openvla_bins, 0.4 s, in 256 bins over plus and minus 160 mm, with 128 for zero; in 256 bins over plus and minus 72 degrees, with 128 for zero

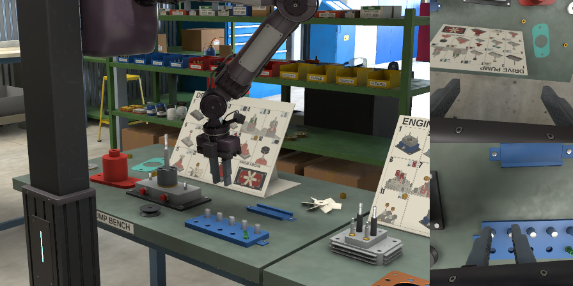R 18 96 1588, 10 94 33, 77 14 -62, 26. L -43 -429 1914, 1 97 23, -74 -15 66, 110. Base. Camera 574, -1 -97 -23

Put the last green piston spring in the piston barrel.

144 149 80 128 82 117 61 128 128 127 128 128 128 255 128 128 128
